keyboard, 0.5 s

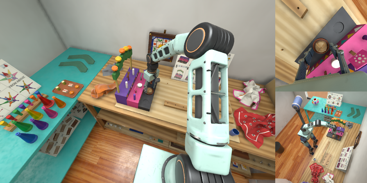R 95 655 545, 0 100 0, -77 0 -64, 68. Base. Camera 751, 0 79 62, 100 0 0

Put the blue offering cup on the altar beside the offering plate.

> d52 r58 s32 e6
